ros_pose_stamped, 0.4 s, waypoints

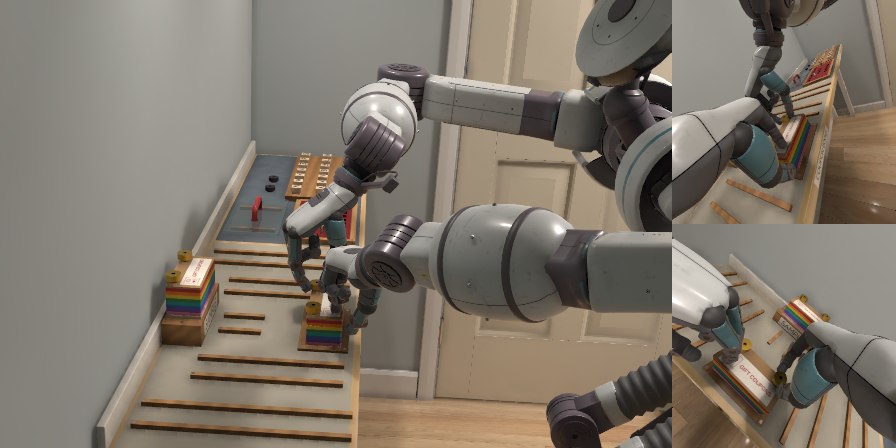R 697 136 74, -7 1 -100, 96 28 -6, 6, tips 18 40 152, 30 76 155, 9 56 78. L 641 252 68, 14 -27 -95, -55 78 -30, 17, tips 22 -32 153, 23 -83 155, 9 -54 93. Base. Camera 616 1489 681, 3 -94 -35, -100 -5 4
right_pose: {position: {x: 0.6973, y: 0.1357, z: 0.0744}, orientation: {x: -0.602, y: -0.798, z: 0.015, w: 0.031}}
right_gripper: {position: 0.0056}
right_thumb: {thumb_x: 0.0176, thumb_y: 0.0401, thumb_z: 0.1523}
right_index: {index_x: 0.0299, index_y: 0.0758, index_z: 0.1552}
right_middle: {middle_x: 0.0089, middle_y: 0.0564, middle_z: 0.0782}
left_pose: {position: {x: 0.6413, y: 0.2519, z: 0.0677}, orientation: {x: -0.297, y: 0.943, z: -0.149, w: 0.028}}
left_gripper: {position: 0.0167}
left_thumb: {thumb_x: 0.0217, thumb_y: -0.0316, thumb_z: 0.1530}
left_index: {index_x: 0.0227, index_y: -0.0832, index_z: 0.1548}
left_middle: {middle_x: 0.0086, middle_y: -0.0543, middle_z: 0.0926}
base: {forward: 0.0000, left: 0.0000, turn_left: 0.000}

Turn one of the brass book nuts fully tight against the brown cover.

right_pose: {position: {x: 0.6983, y: 0.1361, z: 0.0734}, orientation: {x: -0.602, y: -0.798, z: 0.015, w: 0.031}}
right_gripper: {position: 0.0000}
right_thumb: {thumb_x: 0.0297, thumb_y: 0.0691, thumb_z: 0.1414}
right_index: {index_x: 0.0288, index_y: 0.0459, index_z: 0.1422}
right_middle: {middle_x: 0.0090, middle_y: 0.0564, middle_z: 0.0781}
left_pose: {position: {x: 0.6422, y: 0.2521, z: 0.0640}, orientation: {x: -0.297, y: 0.943, z: -0.146, w: 0.026}}
left_gripper: {position: 0.0180}
left_thumb: {thumb_x: 0.0220, thumb_y: -0.0312, thumb_z: 0.1528}
left_index: {index_x: 0.0217, index_y: -0.0860, index_z: 0.1550}
left_middle: {middle_x: 0.0087, middle_y: -0.0543, middle_z: 0.0922}
base: {forward: 0.0000, left: 0.0001, turn_left: 0.000}
